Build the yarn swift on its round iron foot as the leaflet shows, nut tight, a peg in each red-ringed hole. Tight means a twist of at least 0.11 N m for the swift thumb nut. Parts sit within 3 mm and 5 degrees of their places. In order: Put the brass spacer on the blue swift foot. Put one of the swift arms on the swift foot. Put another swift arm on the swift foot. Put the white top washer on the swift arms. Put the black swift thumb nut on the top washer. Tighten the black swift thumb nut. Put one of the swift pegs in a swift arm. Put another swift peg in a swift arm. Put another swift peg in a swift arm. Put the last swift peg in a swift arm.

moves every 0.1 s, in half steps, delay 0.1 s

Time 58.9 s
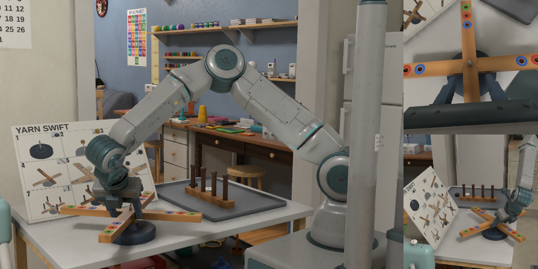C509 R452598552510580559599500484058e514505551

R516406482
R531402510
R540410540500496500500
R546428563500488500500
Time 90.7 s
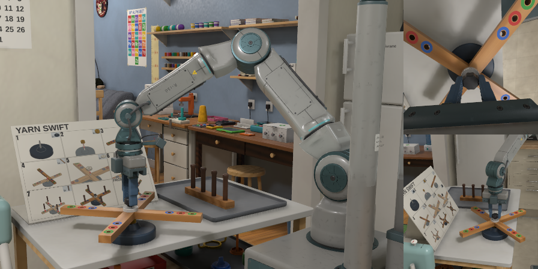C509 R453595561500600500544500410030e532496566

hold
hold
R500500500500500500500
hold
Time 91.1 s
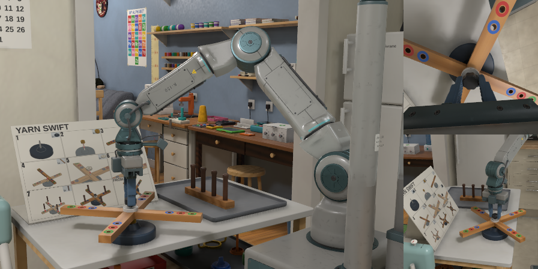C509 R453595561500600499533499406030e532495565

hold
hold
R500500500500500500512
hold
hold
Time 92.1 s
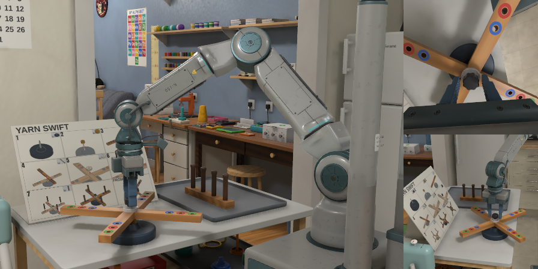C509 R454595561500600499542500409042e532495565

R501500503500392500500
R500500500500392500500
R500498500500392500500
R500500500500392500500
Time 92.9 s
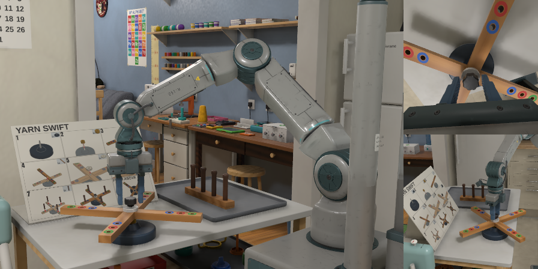C509 R454595561501600500592499540042e533503579

R500500500500392500500
R500500500500392500500
R499500502498392499500
R502500501500392500500
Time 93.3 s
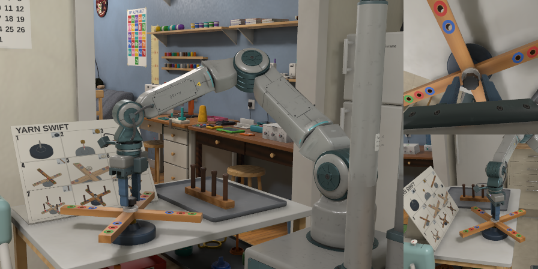C509 R454595561501600500536500593042e533509586

R500500500500394500500e499536530
R500500500500394500500
R500500500498392499500
R500500500501392498500
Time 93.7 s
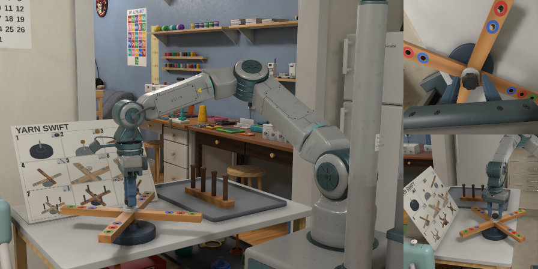C509 R454595561501600500460500592042e533516592

R500500500501392498500
R500500500498392499500
R500500500498392499500e498538523
R500500500500392500500
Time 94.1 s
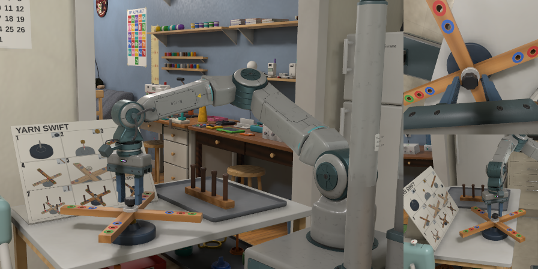C509 R454595561501600500407501537042e533522596

R500502500500392500500
R500500500500392500500
R500500500501392498500e497534514
R500500500501392498500
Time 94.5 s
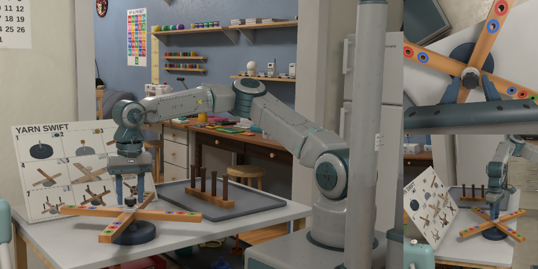C509 R454595561500600501408500460042e533529600

R500500500499396497500
R500498500498428499500
R501500498500468500500
hold
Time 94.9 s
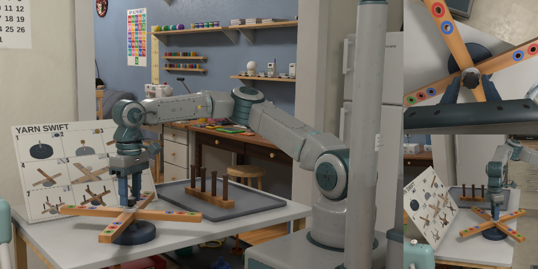C509 R454595561500600500455500411042e532535602

hold
R500500500500502500483
hold
hold
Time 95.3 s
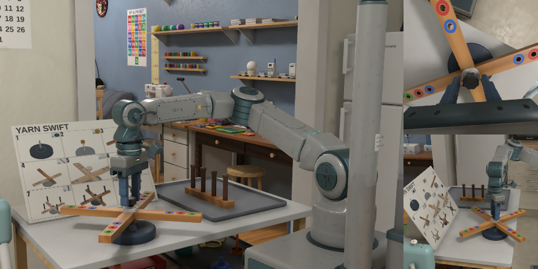C509 R454595561500600500457501410037e532534602

hold
R500500500500502500500
R500500500500536500492
R500500500500582500500e502484494
R500500500499608502500
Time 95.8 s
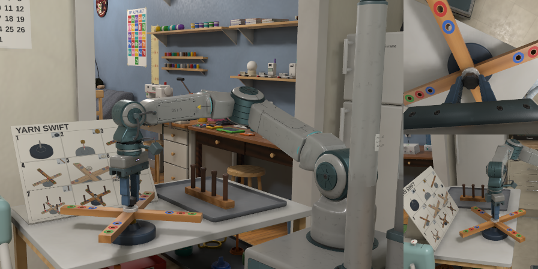C509 R454595561500600500449501414030e532534601

R500500500499614502500
R500500500502614501500
R500500500502614501500e503470486
R500500500501614503500
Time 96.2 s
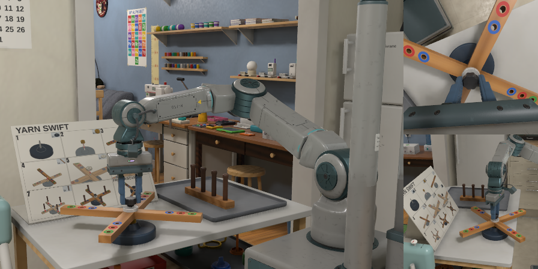C509 R454595561501600501403501477030e533527599

R500500500499616502500
R500500500501616503500
R498500499502614501500
R497500501502614501500e502470479
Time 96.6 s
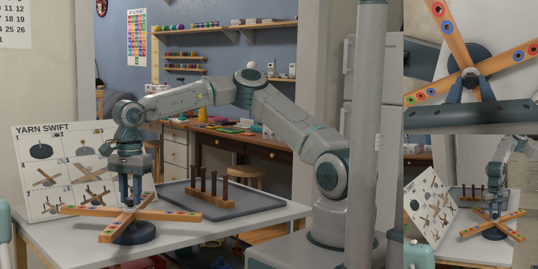C509 R454595561501600500418501557030e533521595

R497500501501614503500
R497500501501614503500
R497500501502614501500
R497500501502616501500
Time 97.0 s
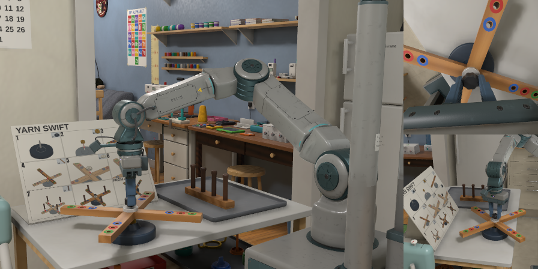C509 R454595561501600499486501599030e534514591

R497500501504616501500
R499500502504614501500
R499500502502614501500e497472469
R499500502503614499500
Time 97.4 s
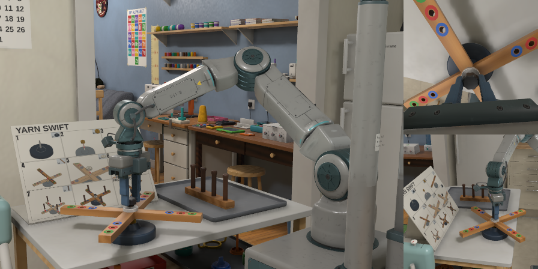C509 R454595561500600500564500577030e534507584

R499500502503614499500
R499500502502614501500
R499500502502616501500
R499500502503616499500
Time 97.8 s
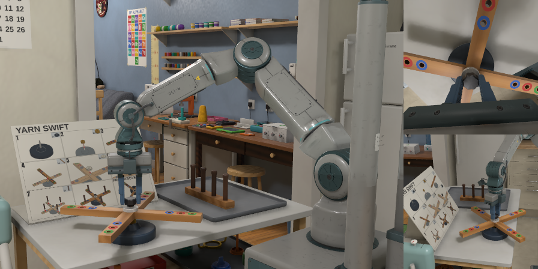C509 R454595561500600500600500504030e533501577

R501500503503614499500
R501500503502614501500
R501500503500612500500
R501500503500578500500
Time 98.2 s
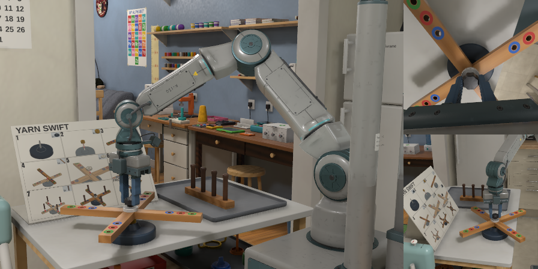C509 R454595561500600500562500422030e532496567

hold
R501500503502506501500
hold
hold
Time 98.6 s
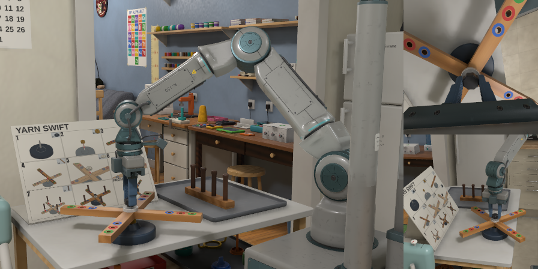C509 R454595561500600500542500409030e532495565

R501500503500500500512
hold
hold
hold
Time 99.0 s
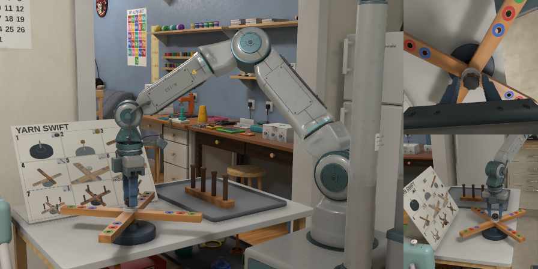C509 R454595561500600499541499409042e532495565

R501498498502496501500
R500500500500464500500
R500500500501422498500e503516529
R500500500501398498500
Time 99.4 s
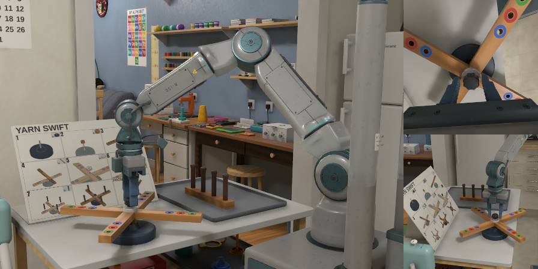C509 R454595561500600500557500418042e532496568

R500500500498394499500
R500500500498392499500
R500500500500392500500
R500500500500392500500
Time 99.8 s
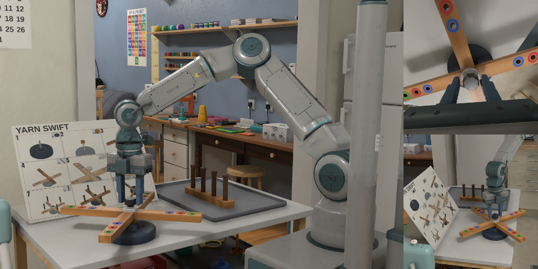C509 R454595561501600500596499471042e533500574

R501500498498392499500
R499500502498392499500
R500500500500392500500
R500500500500392500500e503530536
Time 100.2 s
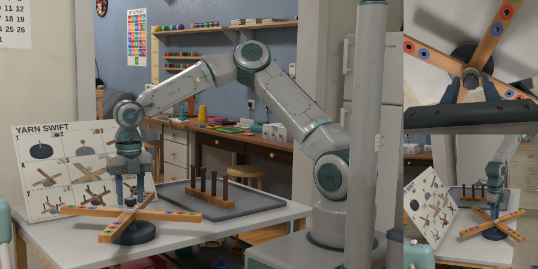C509 R454595561501600500588499548042e533504580

R500500500500392500500
R499500502498392499500
R502500501500392500500
R501500498500394500500
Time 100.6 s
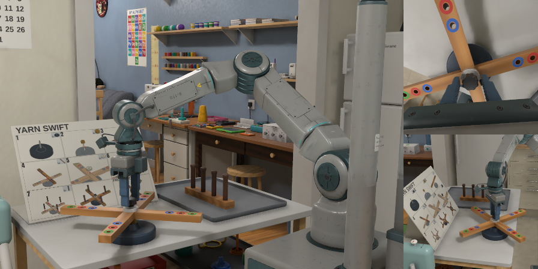C509 R454595561501600500528500596042e534511587

R500500500500394500500
R500500500499392497500e497538529
R500500500499392497500
R500500500500392500500
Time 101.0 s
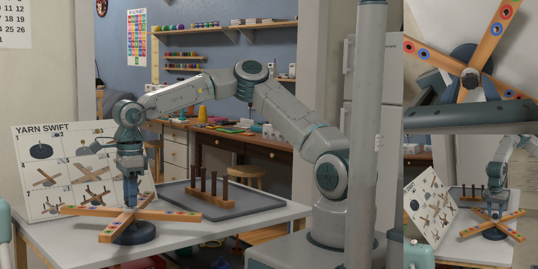C509 R454595561501600500444500583042e533519594

R500500500500392500500
R500500500500392500500
R500500500501392498500e497536518
R500500500501392498500
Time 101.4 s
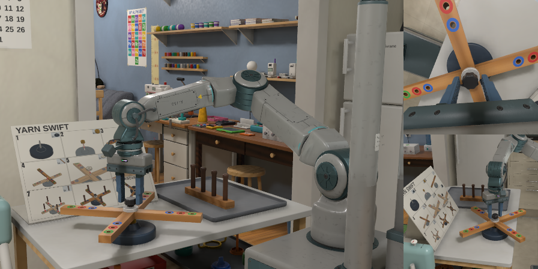C509 R454595561500600501404500529042e533523597

R500500500499392497500
R500500500498392499500
R500502500500392500500
R500500500500392500500e494530510
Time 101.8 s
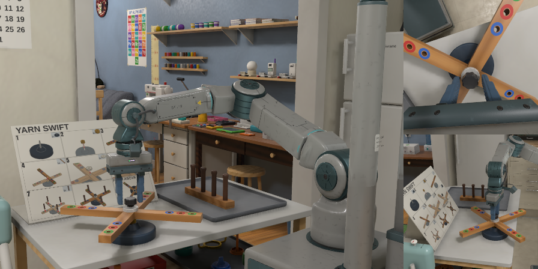C509 R454595561500600500412500452042e532530600

R500500500501396498500
R500500500501428498500
R500500500500468500500
hold
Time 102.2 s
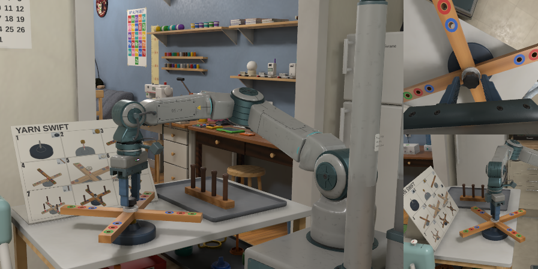C509 R454595561500600501462501407042e532535602

hold
R502500501500502500483
hold
hold
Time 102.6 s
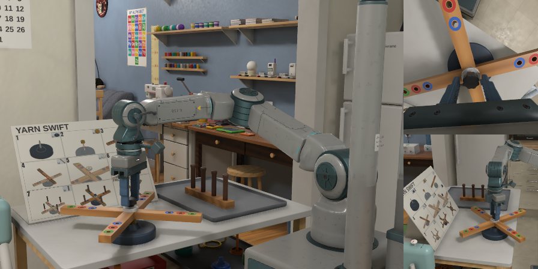C509 R454595561500600500465500406040e532535602

hold
R500500500500502500500
R500500500500536500493e499496497
R500500500500578500504
R500500500500602500500
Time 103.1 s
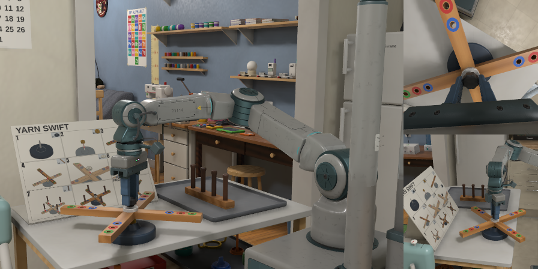C509 R454595561500600500456500410030e532535602

R500500500500608500500e504474491
R500500500502610501500
R500500500502610501500
R500500500501610503500
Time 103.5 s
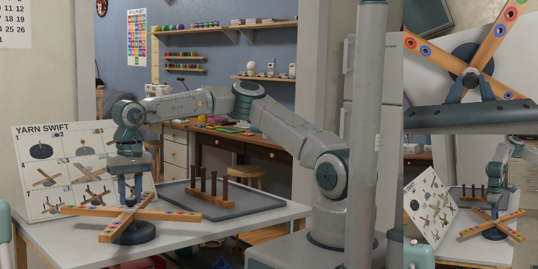C509 R454595561501600500406501465030e532529600

R500500500499610502500e505472487
R498500499499610502500
R498500499499610502500
R498500499502610501500
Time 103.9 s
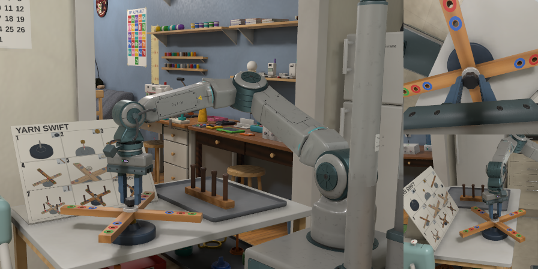C509 R454595561501600500410501543030e533523597

R498500499502610501500e502470479
R497500501501610503500
R497500501501610503500
R497500501502610501500
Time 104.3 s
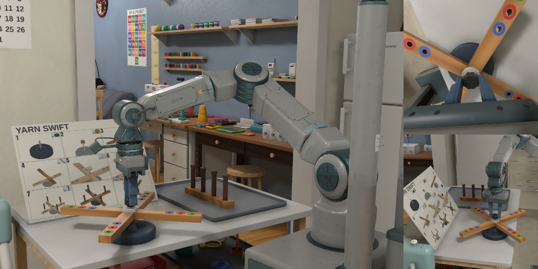C509 R454595561501600500468500595030e534516592

R497500501502610501500
R497500501502610501500
R497500501502610501500e498470471
R497500503504610501500
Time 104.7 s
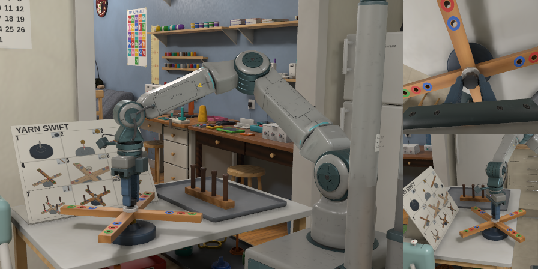C509 R454595561501600499546500589030e534509586

R497500503504610501500
R499500504502610501500
R499500504502610501500
R499500504502610501500
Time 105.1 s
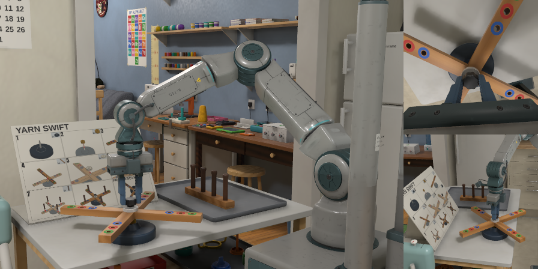C509 R454595561500600499596500530030e533503579

R499500504503610499500
R501500503502610501500
R501500503502610501500e497484469
R501500503500610500500
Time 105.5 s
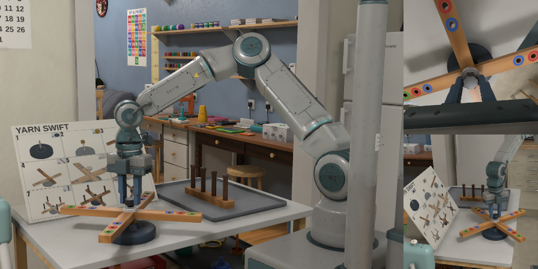C509 R454595561500600500588500452030e533498571

R501500503500606500500
R501498503503574499500
R503498503501532498500
hold
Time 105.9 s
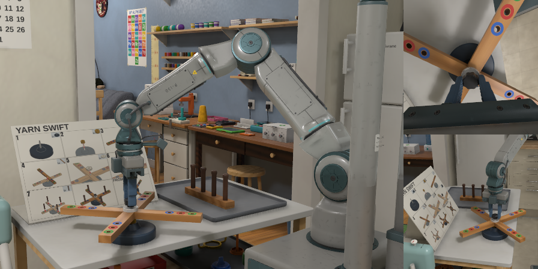C509 R453595561500600500536500407030e532496566

hold
R502500501500500500500
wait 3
R502500501500500500512
hold
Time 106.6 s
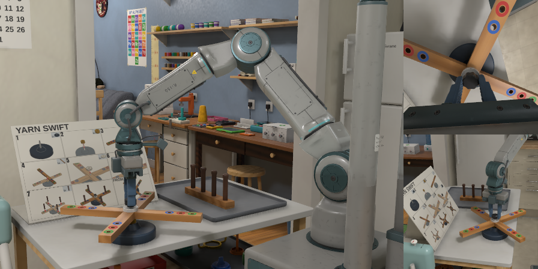C509 R453595561500600500533500406030e532496565

hold
hold
R500498500500488500500
R500498500500450500500
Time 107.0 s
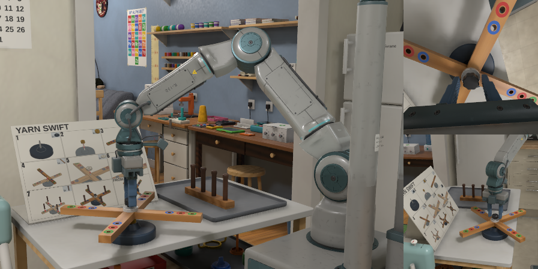C509 R454595561500600500533500406042e532495565

R501500503500414500500
R501500503500396500500
R500500500500392500500
R501500498500392500500
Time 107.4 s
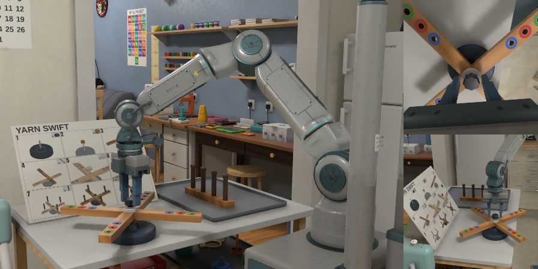C509 R454595561500600500575500434042e533497570

R500500500500392500500
R500500500501392498500
R500500500501392498500
R500500500500392500500e504530540
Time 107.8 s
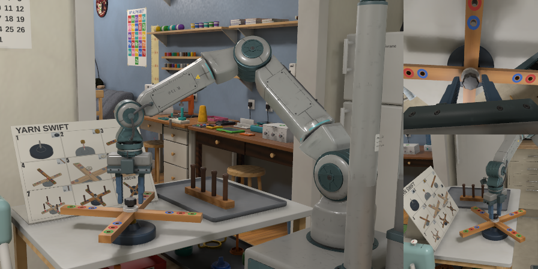C509 R454595561500600500600500507042e533501577

R500500500498392499500
R500500500498392499500
R498500499500392500500
R500500500500392500500
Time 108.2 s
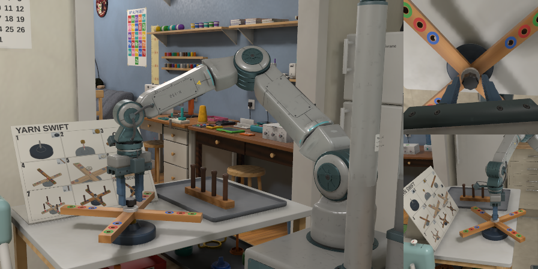C509 R454595561501600500565500576042e534508584

R502500501500392500500
R500500500500392500500
R500500500500392500500
R500500500499392497500e497538529
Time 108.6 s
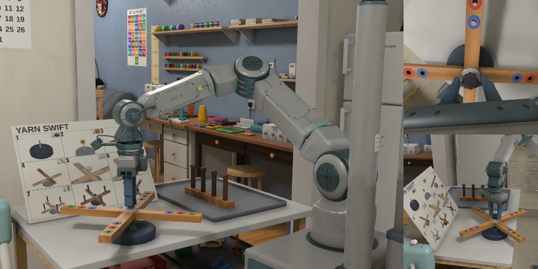C509 R454595561500600501492499600042e534514590

R500502500499392497500
R499502502500394500500
R500500500500394500500
R501498498500392500500
